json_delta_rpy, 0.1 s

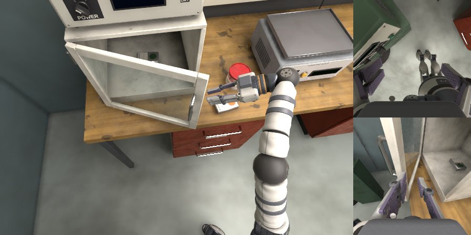R 423 -480 1217, 77 43 -46, 49 -87 -1, 26. L 339 220 1135, 0 0 -100, 0 -100 0, 120. Camera 355 -111 1807, 21 -36 -91, -86 -51 0

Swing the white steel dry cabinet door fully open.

{"right": {"position": {"x": 8.1, "y": 6.5, "z": 1.8}, "rotation": {"roll": -0.2, "pitch": 0.0, "yaw": 1.6}}}
